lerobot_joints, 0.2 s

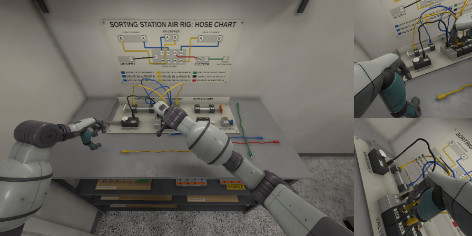R joints 42 19 -51 106 2 -61 15, 713 74 96, 51 -9 -86, 70 62 34, 0, tips 18 50 151, 36 71 156, 8 62 152. L joints 3 35 14 126 45 -79 20, 527 364 116, 7 -26 -96, -100 -5 -6, 35, tips 23 -20 140, 23 -96 141, 9 -54 92. Torso joints 562. Base. Head 0 45. Camera 118 0 665, 71 0 -71, 0 -100 0
{"right_j1.pos": 42.2, "right_j2.pos": 18.8, "right_j3.pos": -50.6, "right_j4.pos": 105.7, "right_j5.pos": 2.1, "right_j6.pos": -61.3, "right_j7.pos": 15.1, "right_grip.pos": 0, "right_thumb_x.pos": 17.9, "right_thumb_y.pos": 49.6, "right_thumb_z.pos": 151.5, "right_index_x.pos": 35.7, "right_index_y.pos": 71.1, "right_index_z.pos": 155.8, "right_middle_x.pos": 8.2, "right_middle_y.pos": 62.0, "right_middle_z.pos": 151.9, "left_j1.pos": 3.3, "left_j2.pos": 35.1, "left_j3.pos": 14.2, "left_j4.pos": 126.3, "left_j5.pos": 45.0, "left_j6.pos": -79.3, "left_j7.pos": 20.1, "left_grip.pos": 29, "left_thumb_x.pos": 23.1, "left_thumb_y.pos": -20.0, "left_thumb_z.pos": 139.9, "left_index_x.pos": 23.1, "left_index_y.pos": -96.2, "left_index_z.pos": 141.2, "left_middle_x.pos": 8.8, "left_middle_y.pos": -54.0, "left_middle_z.pos": 92.4, "t1.pos": 562.4, "forward.pos": 0.0, "left.pos": 0.0, "turn_left.pos": 0.0, "pan.pos": -0.1, "tilt.pos": 45.0}

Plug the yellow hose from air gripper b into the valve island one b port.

{"right_j1.pos": 41.9, "right_j2.pos": 18.7, "right_j3.pos": -50.8, "right_j4.pos": 105.3, "right_j5.pos": 1.8, "right_j6.pos": -60.8, "right_j7.pos": 15.2, "right_grip.pos": 0, "right_thumb_x.pos": 23.7, "right_thumb_y.pos": 67.9, "right_thumb_z.pos": 144.7, "right_index_x.pos": 31.2, "right_index_y.pos": 56.0, "right_index_z.pos": 149.6, "right_middle_x.pos": 7.8, "right_middle_y.pos": 56.5, "right_middle_z.pos": 149.3, "left_j1.pos": 3.4, "left_j2.pos": 35.1, "left_j3.pos": 14.1, "left_j4.pos": 126.1, "left_j5.pos": 44.9, "left_j6.pos": -79.2, "left_j7.pos": 20.1, "left_grip.pos": 29, "left_thumb_x.pos": 22.5, "left_thumb_y.pos": -19.7, "left_thumb_z.pos": 139.8, "left_index_x.pos": 22.5, "left_index_y.pos": -96.7, "left_index_z.pos": 141.1, "left_middle_x.pos": 8.8, "left_middle_y.pos": -53.3, "left_middle_z.pos": 92.2, "t1.pos": 562.6, "forward.pos": -0.1, "left.pos": 0.0, "turn_left.pos": 0.0, "pan.pos": 0.0, "tilt.pos": 45.0}
